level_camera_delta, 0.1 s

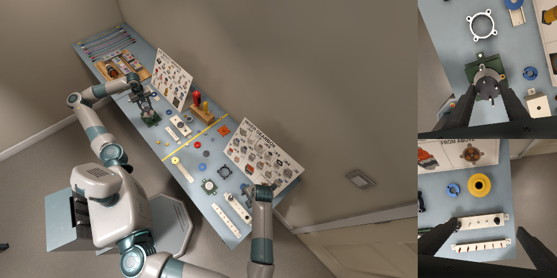R 201 1020 179, 0 100 0, 42 0 -91, 128. L -442 1046 836, -1 100 1, 86 0 50, 51. Base. Camera 1173, -1 87 49, 100 1 0

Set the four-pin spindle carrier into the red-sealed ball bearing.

R500500500 L499516500500500500490 B500500500
